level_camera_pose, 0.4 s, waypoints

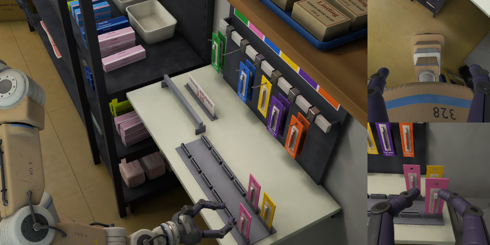R 115 980 595, 87 17 46, 47 0 -88, 28, tips 0 -23 147, 0 22 147. L -472 687 1047, 0 100 0, 89 0 -45, 126, tips 0 75 146, 0 -74 147. Base. Camera 1124, 1 73 68, 100 -1 0
R529745399587517546547500412028t500500500i500500500 L382672512500600500589500455126t500500500i500500500 B500500500

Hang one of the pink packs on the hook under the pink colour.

R532755395587517546547500412028
